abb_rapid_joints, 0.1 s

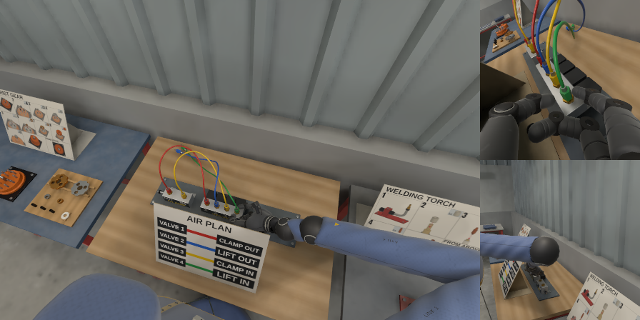R joints 97 51 -125 138 -12 -16 -167, 538 9 85, 20 76 -62, 82 -48 -32, 0, tips 0 -20 169, 15 31 178, -15 -25 119. Torso joints 708. Base. Camera 195 -134 1063, 52 19 -84, 33 -94 -1
MoveAbsJ [97.4,50.9,-125.0,137.8,-12.1,-16.1,-166.7], vmax, fine, tool0;
g_MoveTo 0.4;
Set_thumb [0.0,-20.1,168.8];
Set_index [15.2,30.7,177.8];
Set_middle [-15.2,-25.2,118.9];
Set_torso [708.2];
Set_base [0.0,0.0,0.0];

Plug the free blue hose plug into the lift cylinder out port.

MoveAbsJ [100.4,53.3,-124.4,139.1,-14.8,-13.6,-163.6], vmax, fine, tool0;
g_MoveTo 0.2;
Set_thumb [0.0,-20.8,168.3];
Set_index [15.2,31.0,178.6];
Set_middle [-15.2,-25.3,118.7];
